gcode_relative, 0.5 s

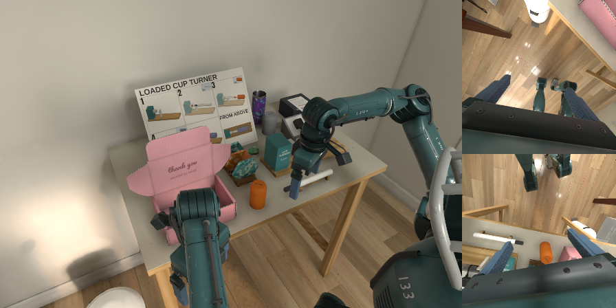R 401 -106 190, 0 0 -100, 0 100 0, 110. L 446 249 175, 0 0 -100, 0 -100 0, 110. Base. Camera 215 465 756, 46 -61 -64, -80 -60 0

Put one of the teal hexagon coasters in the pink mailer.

M100 (base) 106.9 40.0 2.0
